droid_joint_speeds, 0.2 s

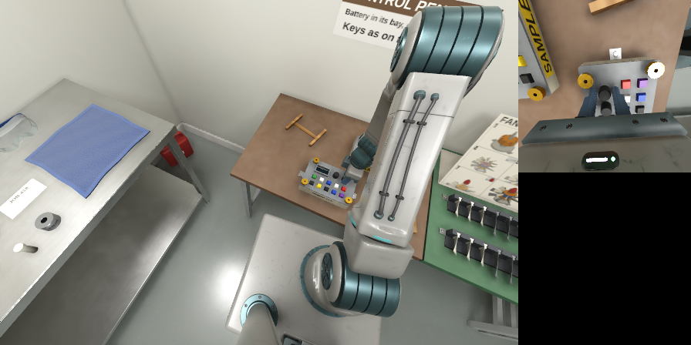R joints -10 40 -15 128 37 16 58, 442 -23 61, 0 0 -100, -99 12 0, 28. Torso joints 573. Base. Camera -15 172 785, 45 16 -88, 33 -94 0

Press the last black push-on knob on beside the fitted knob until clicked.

[-0.37, -0.32, -0.43, 0.05, -0.23, 0.34, 0.24, 0.42, 0.000, 0.000, 0.000, 0.00]
